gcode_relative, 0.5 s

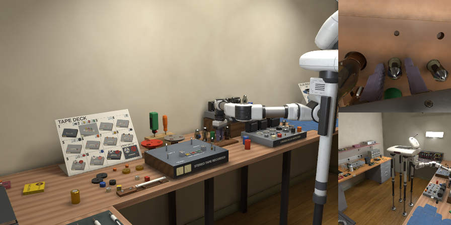R 816 117 34, 0 0 -100, -28 96 0, 33. Base. Camera -560 1444 610, 81 -55 -21, -57 -82 -3

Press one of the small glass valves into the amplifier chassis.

G91 G1 X-0.1 Y0.0 Z-0.4 A0.0 B0.0 C0.0 S0.0
